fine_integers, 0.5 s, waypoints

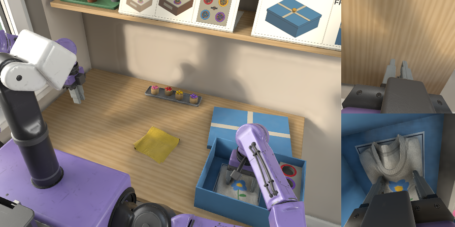R 414 -395 34, 0 0 -100, 1 -100 0, 69. L 512 283 112, 0 -9 -100, -100 -1 0, 16. Base. Camera -247 -410 841, 71 28 -64, 38 -93 1
41350,-39518,3390,-31404,-141,15,6921,51170,28302,11185,21917,-21638,994,1600,0,0,0

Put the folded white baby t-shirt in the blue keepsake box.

42078,-38590,11272,-31407,-135,21,6923,51148,28320,11183,21917,-21637,994,1600,0,0,3
